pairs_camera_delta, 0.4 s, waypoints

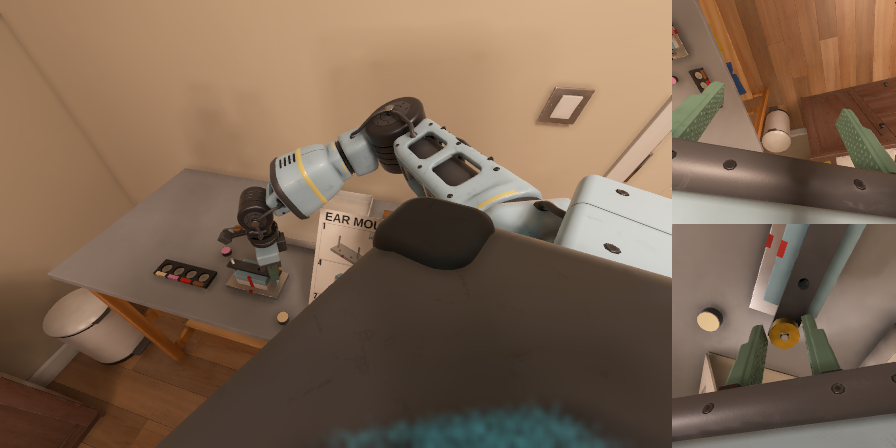R -163 119 667, 0 72 69, -32 -66 68, 35. L -429 56 157, 0 72 69, -68 51 -53, 110. Base. Head -47 44. Camera 1429, 0 -72 -69

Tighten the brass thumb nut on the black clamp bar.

R: position x=+0 y=+0 z=+0 rotation rx=+0.0 ry=-4.1 rz=-4.0 grip=-35 | L: position x=+0 y=+0 z=+0 | base forward=+0 left=+0 turn_left=+0.0 | head pan=+0.1 tilt=+0.0
